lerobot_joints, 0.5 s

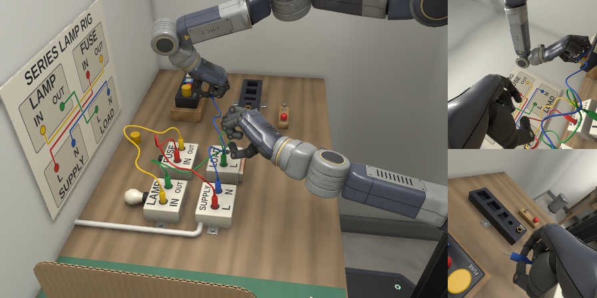R joints 11 82 -112 22 -83 110 -7, 557 -289 99, 4 -9 -99, -95 -32 -1, 2, tips 18 34 106, 19 57 108, 7 45 63, -10 43 56, -22 42 51. L joints 45 -20 -58 109 60 -24 -100, 483 -17 178, 83 -20 -52, -32 59 -74, 15, tips 17 -26 106, 18 -68 108, 6 -43 74, -10 -40 66, -21 -39 59. Torso joints 587. Base. Camera 383 653 698, 12 -77 -63, -99 -14 -1
{"right_j1.pos": 11.2, "right_j2.pos": 81.8, "right_j3.pos": -111.7, "right_j4.pos": 21.8, "right_j5.pos": -83.3, "right_j6.pos": 110.0, "right_j7.pos": -7.3, "right_grip.pos": 2, "right_thumb_x.pos": 17.7, "right_thumb_y.pos": 34.0, "right_thumb_z.pos": 106.2, "right_index_x.pos": 18.5, "right_index_y.pos": 56.7, "right_index_z.pos": 108.4, "right_middle_x.pos": 6.7, "right_middle_y.pos": 44.7, "right_middle_z.pos": 63.1, "right_ring_x.pos": -10.0, "right_ring_y.pos": 43.1, "right_ring_z.pos": 55.8, "right_little_x.pos": -21.8, "right_little_y.pos": 41.7, "right_little_z.pos": 51.2, "left_j1.pos": 45.4, "left_j2.pos": -20.5, "left_j3.pos": -57.6, "left_j4.pos": 109.4, "left_j5.pos": 59.6, "left_j6.pos": -23.6, "left_j7.pos": -100.1, "left_grip.pos": 15, "left_thumb_x.pos": 17.4, "left_thumb_y.pos": -26.1, "left_thumb_z.pos": 105.9, "left_index_x.pos": 17.7, "left_index_y.pos": -68.4, "left_index_z.pos": 107.7, "left_middle_x.pos": 6.2, "left_middle_y.pos": -43.4, "left_middle_z.pos": 74.1, "left_ring_x.pos": -10.0, "left_ring_y.pos": -40.3, "left_ring_z.pos": 65.8, "left_little_x.pos": -21.3, "left_little_y.pos": -39.4, "left_little_z.pos": 59.2, "t1.pos": 586.6, "forward.pos": 0.0, "left.pos": 0.0, "turn_left.pos": 0.0}

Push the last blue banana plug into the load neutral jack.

{"right_j1.pos": 23.8, "right_j2.pos": 82.0, "right_j3.pos": -97.2, "right_j4.pos": 28.7, "right_j5.pos": -67.1, "right_j6.pos": 112.5, "right_j7.pos": 10.8, "right_grip.pos": 0, "right_thumb_x.pos": 19.8, "right_thumb_y.pos": 51.0, "right_thumb_z.pos": 96.2, "right_index_x.pos": 22.7, "right_index_y.pos": 39.7, "right_index_z.pos": 96.4, "right_middle_x.pos": 6.7, "right_middle_y.pos": 44.7, "right_middle_z.pos": 63.0, "right_ring_x.pos": -10.4, "right_ring_y.pos": 42.8, "right_ring_z.pos": 55.7, "right_little_x.pos": -21.4, "right_little_y.pos": 41.7, "right_little_z.pos": 51.2, "left_j1.pos": 45.7, "left_j2.pos": -20.6, "left_j3.pos": -58.0, "left_j4.pos": 108.4, "left_j5.pos": 61.4, "left_j6.pos": -23.2, "left_j7.pos": -102.3, "left_grip.pos": 16, "left_thumb_x.pos": 17.4, "left_thumb_y.pos": -25.9, "left_thumb_z.pos": 105.9, "left_index_x.pos": 17.7, "left_index_y.pos": -68.4, "left_index_z.pos": 107.7, "left_middle_x.pos": 6.2, "left_middle_y.pos": -43.6, "left_middle_z.pos": 74.6, "left_ring_x.pos": -10.0, "left_ring_y.pos": -40.3, "left_ring_z.pos": 65.4, "left_little_x.pos": -21.0, "left_little_y.pos": -39.5, "left_little_z.pos": 59.2, "t1.pos": 586.8, "forward.pos": 0.0, "left.pos": 0.0, "turn_left.pos": 0.0}
